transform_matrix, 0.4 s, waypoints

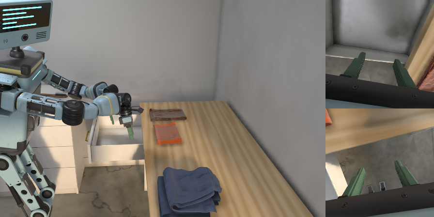R 608 -127 953, 20 -13 -97, -3 -99 13, 65. L 531 177 901, 19 0 -98, 98 -1 19, 62. Base. Camera 588 -1718 1772, 11 92 -38, 99 -11 1
right matrix: 0.979 -0.032 0.203 0.608 -0.005 -0.991 -0.132 -0.127 0.205 0.129 -0.970 0.953; gripper: 0.065
left matrix: 0.011 0.982 0.188 0.531 1.000 -0.011 -0.002 0.177 0.001 0.188 -0.982 0.901; gripper: 0.062
base: 0.000 0.000 0.000

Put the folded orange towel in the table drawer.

right matrix: 0.976 -0.005 0.218 0.636 0.031 -0.986 -0.163 -0.127 0.216 0.166 -0.962 0.938
left matrix: 0.011 0.994 0.104 0.562 1.000 -0.011 -0.004 0.132 -0.003 0.104 -0.995 0.901
